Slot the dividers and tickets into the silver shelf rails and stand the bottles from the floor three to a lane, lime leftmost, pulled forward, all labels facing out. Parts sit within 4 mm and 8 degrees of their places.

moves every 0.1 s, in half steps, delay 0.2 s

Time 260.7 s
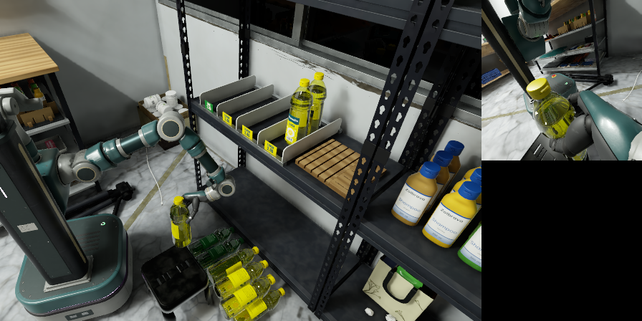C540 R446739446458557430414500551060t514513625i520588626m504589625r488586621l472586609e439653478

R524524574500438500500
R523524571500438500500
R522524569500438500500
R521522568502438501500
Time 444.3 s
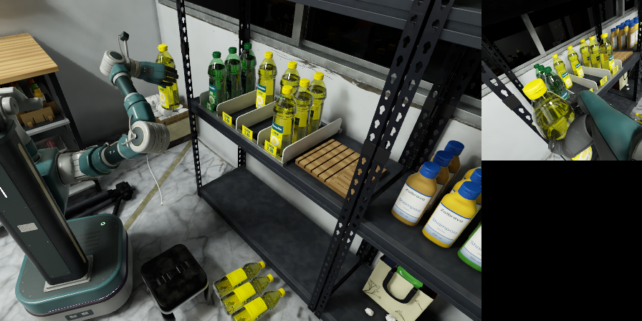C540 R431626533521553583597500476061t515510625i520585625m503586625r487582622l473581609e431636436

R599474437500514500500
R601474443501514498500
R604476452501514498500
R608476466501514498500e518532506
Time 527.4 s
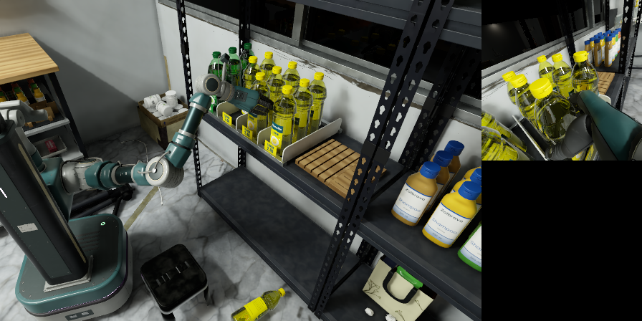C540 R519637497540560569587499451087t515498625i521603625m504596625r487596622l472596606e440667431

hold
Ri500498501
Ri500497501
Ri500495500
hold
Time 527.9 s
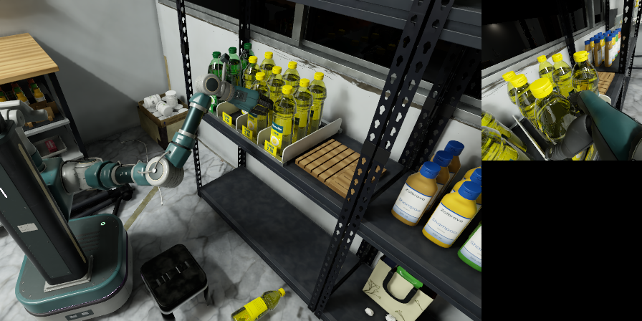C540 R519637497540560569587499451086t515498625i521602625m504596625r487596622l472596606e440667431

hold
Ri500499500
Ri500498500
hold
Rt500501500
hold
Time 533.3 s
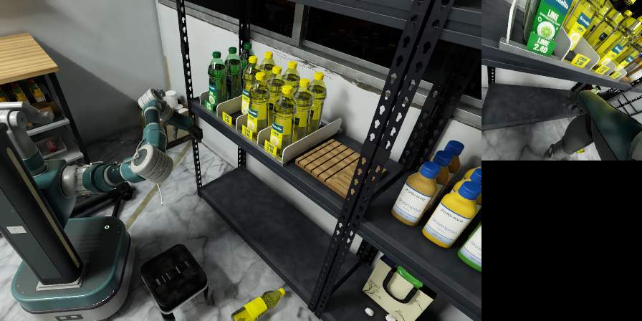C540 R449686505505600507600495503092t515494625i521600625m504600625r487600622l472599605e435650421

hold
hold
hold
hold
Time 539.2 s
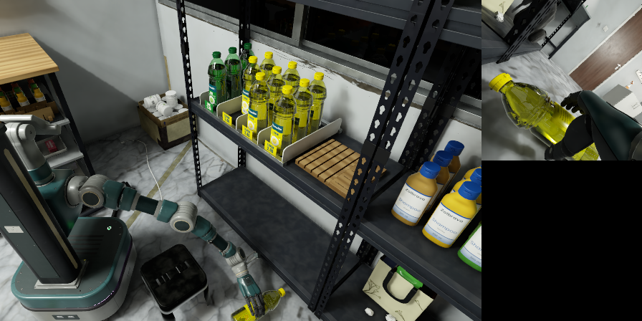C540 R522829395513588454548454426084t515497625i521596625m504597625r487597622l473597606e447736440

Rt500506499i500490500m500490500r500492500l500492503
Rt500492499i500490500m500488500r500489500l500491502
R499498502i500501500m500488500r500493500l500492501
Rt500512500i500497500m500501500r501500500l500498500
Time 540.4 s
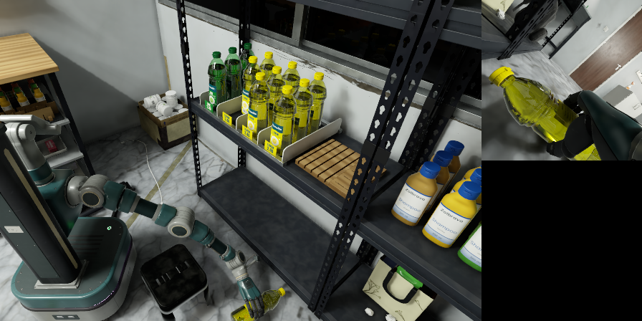C540 R522831394513588454549453426064t516505625i521584626m504585625r488586622l472585609e445740440

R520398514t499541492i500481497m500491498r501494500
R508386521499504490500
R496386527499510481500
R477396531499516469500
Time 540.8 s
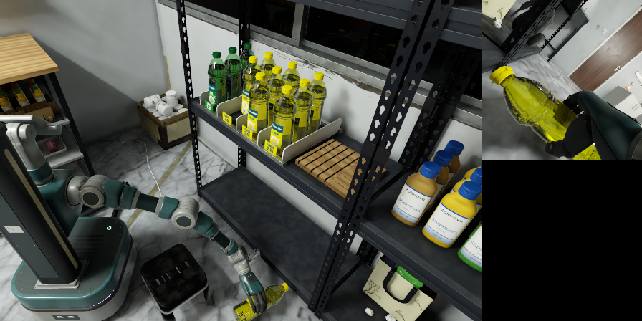C540 R525819395514588454548453426064t517505625i521583626m504584625r487584621l472584610e450726442

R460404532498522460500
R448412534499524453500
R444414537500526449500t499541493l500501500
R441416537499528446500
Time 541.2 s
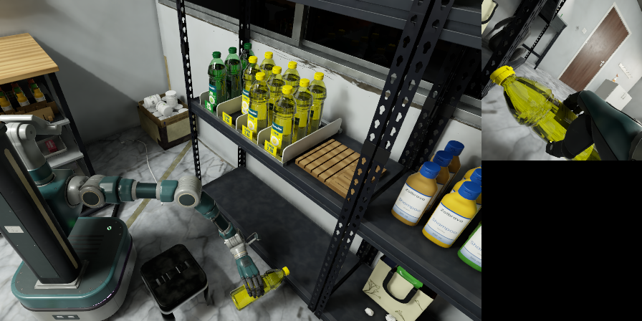C540 R520798402527583451529444422064t516505625i521583625m504584625r488584622l473583610e453704448

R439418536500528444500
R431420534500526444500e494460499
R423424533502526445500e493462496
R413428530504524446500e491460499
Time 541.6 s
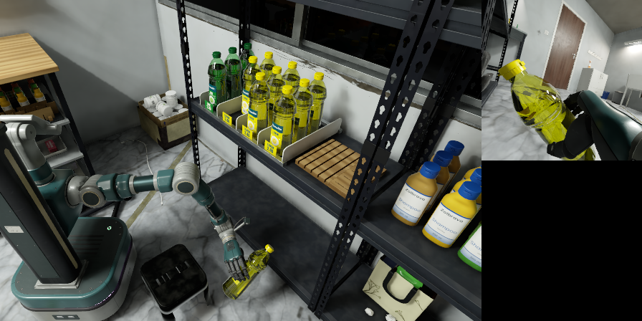C540 R509780409547568443490440420064t514504625i521583625m504584625r488584622l473584610e452691451

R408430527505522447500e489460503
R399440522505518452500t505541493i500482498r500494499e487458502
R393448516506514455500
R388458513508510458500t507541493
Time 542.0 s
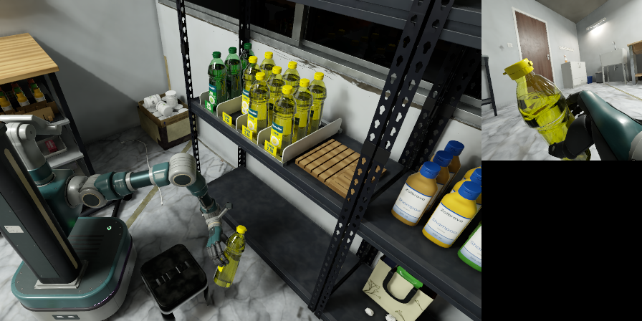C540 R489762417561545435451456424064t511505625i521583625m504584625r488584622l473584610e449678451

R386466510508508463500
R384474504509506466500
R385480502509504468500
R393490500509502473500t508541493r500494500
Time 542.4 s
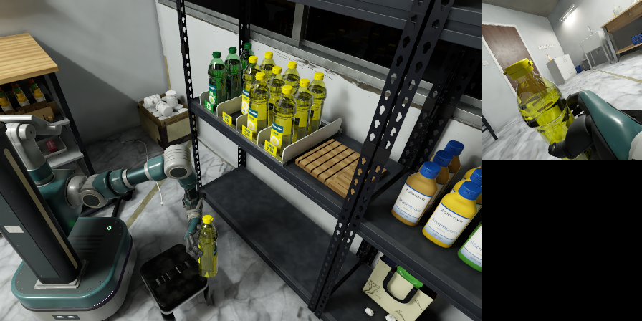C540 R465754419568529433437477426064t512505625i521583626m504584625r487584621l473584610e446671451

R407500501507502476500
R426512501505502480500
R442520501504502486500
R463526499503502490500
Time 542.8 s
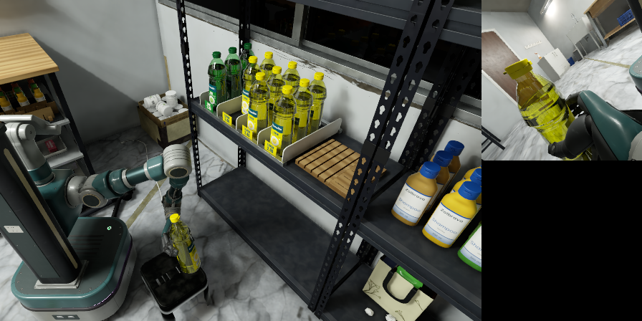C540 R444752420573519434434495425064t513505625i521584626m503584625r487584621l473584610e448675451

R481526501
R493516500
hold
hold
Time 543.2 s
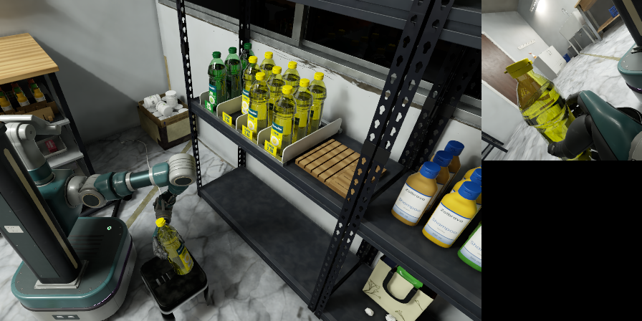C540 R438757420573516434433500426064t513505625i521584626m503585625r487584621l473584610e450683451

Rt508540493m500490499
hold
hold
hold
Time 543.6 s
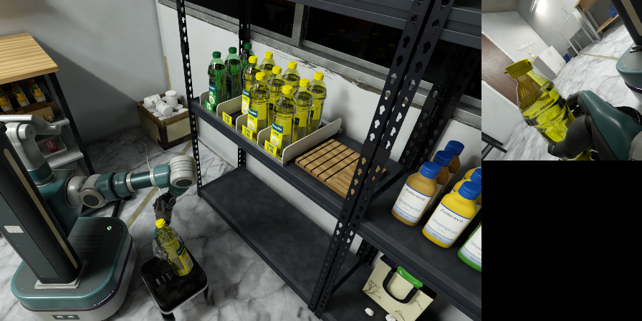C540 R437758420573516434433500426064t514505625i520584626m503585625r487583621l473584610e451684451

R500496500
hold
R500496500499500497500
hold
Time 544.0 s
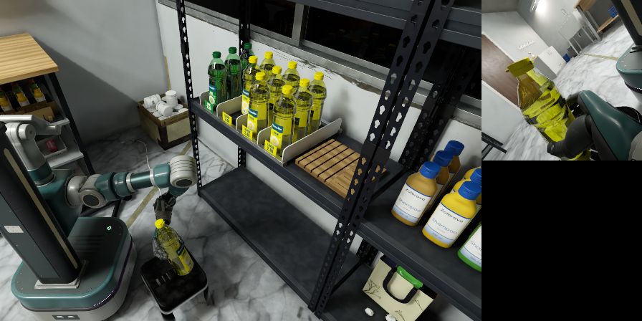C540 R438758420573516434433500426064t515505625i520584626m503584625r487583621l473584610e451684451

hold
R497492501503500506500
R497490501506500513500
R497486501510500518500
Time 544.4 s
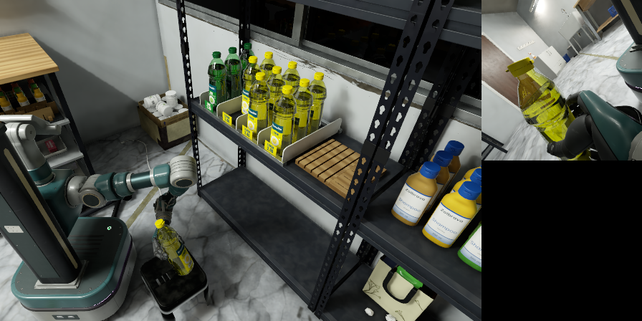C540 R438758420573515434433500426064t515505625i520584626m503584625r487583621l473584610e451684451

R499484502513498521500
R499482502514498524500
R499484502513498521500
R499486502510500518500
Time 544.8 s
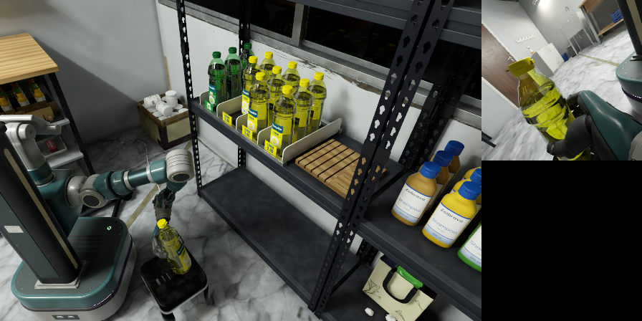C540 R437757420570532437434497425064t515505625i520584626m503584625r487583621l473584610e447672450

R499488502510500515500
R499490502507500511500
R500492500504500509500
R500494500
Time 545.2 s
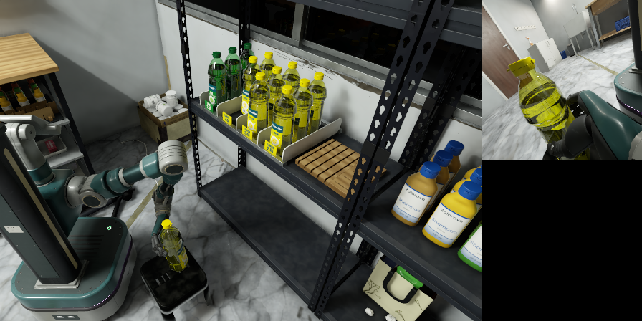C540 R437755421565546440435494424064t515505625i520584626m503584625r487583622l473584610e443663448

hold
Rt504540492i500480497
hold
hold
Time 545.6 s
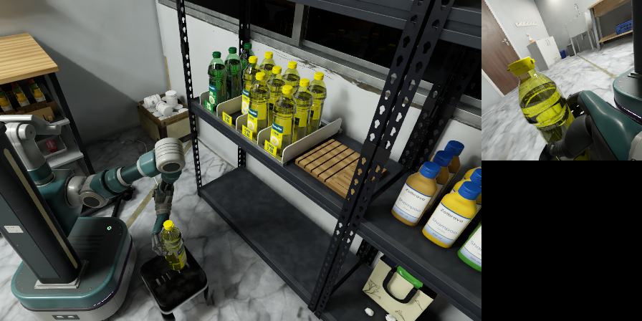C540 R437755421564549441435493424064t516505625i520584626m503584625r487583622l473584610e442662447

R497504498497500501500
R498512496
R497518498497500501500
R497518498497500501500
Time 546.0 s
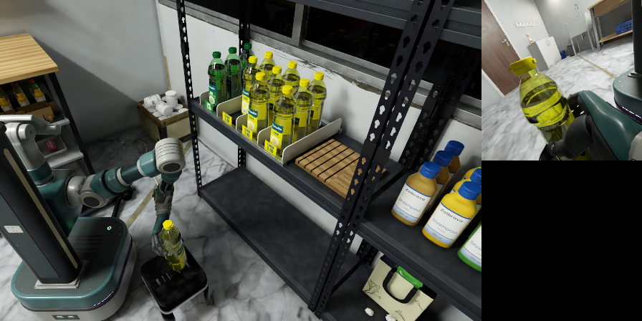C540 R437756420564549440435492424064t515506625i520585625m503585626r487583622l473584610e443665448

R498518499
R498512499
R497508501
R497508501t503530497i501484499m501492499r500496500
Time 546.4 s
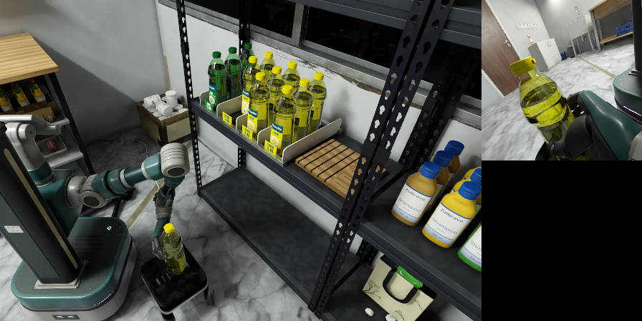C540 R437761420563548439435490425064t515506625i520584625m503585626r487583622l473584610e446670449

Rt501510500i500495500m500497500r500499500
Rt499499500i499500500m500501500r500501500l500501500
Rt499499500i499501500r500501500l500502500
Rt499499500i500501500m500501500r500502500l500502500
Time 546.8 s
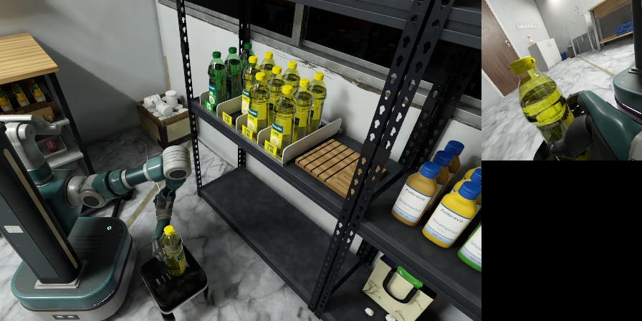C540 R437762420563548439435490425065t516505625i520585626m503585626r487583622l473584610e447672449

Rt499499500i500501500m500502500r500502500l500502500
Rt499496500i500504500m500505500r500507500l500503499
Rt500494499i501509499m501509499r501511500l500508497
Ri501509499m501507499r501509500l500509497
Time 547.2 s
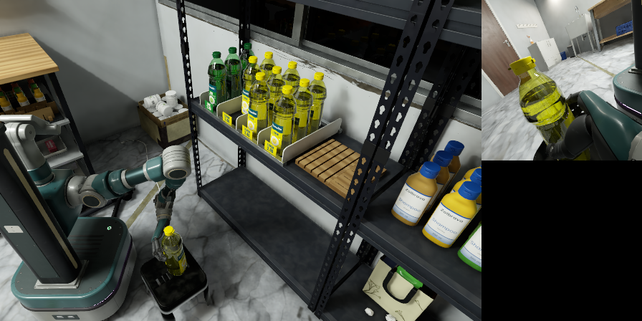C540 R437762420563548439435490425071t515503625i520589626m503588626r487586622l473587610e447672449

Rt500498500i501503500m501503500r501504500l500505499
Rt500498500i501501500m500502500r500502500l500504499
R496498507502508497500t500494500i500502501m500507500r500507500l499507497
R493494512505516491500t500491499i500509499m500510500r500511500l499509495
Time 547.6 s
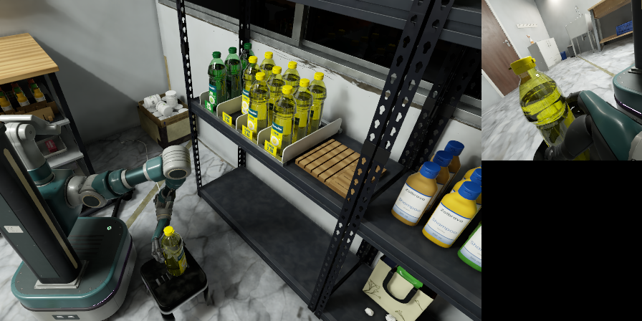C540 R437762420563548439435490424085t515497624i521597625m504596625r488596622l473595607e447672449

R494492518507528488500i500507499r500507500
R496490519506538490500i500505499r500504500
R502486520502548492500e493486480
R509484517499554495500
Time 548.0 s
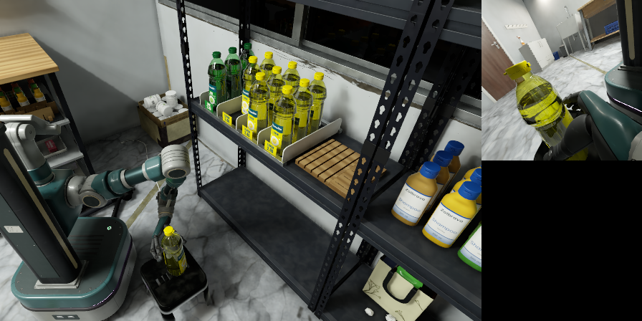C540 R436761423556547432424497436096t515488623i521605624m504606625r487606622l472601604e445668447

R515484514498558496500
R518484508497560498500
R520484505498562499500
R521486503498562499500
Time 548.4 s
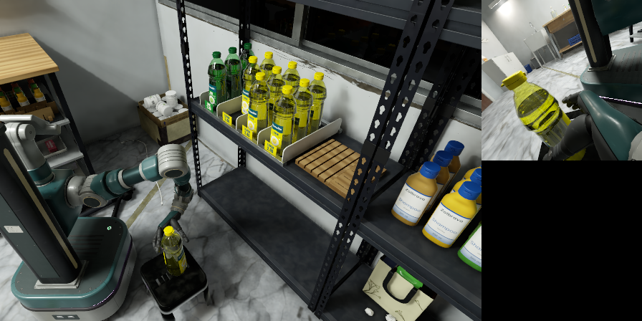C540 R437758425525545414404500472096t515488623i521606624m504606625r487607622l472601604e444666444

R521486500498560499500
R521488496500560500500e505510484
R520488493503560499500e504510481
R518490492504560498500e505512484
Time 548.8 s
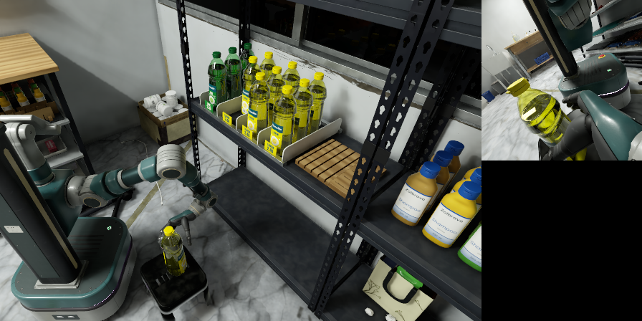C540 R439755426489544411401500513096t515488623i521606624m504606625r487607622l472601604e444666442

R518492490502560497500e505512484
R517494487502560497500
R515496486505560496500
R514496485506560494500
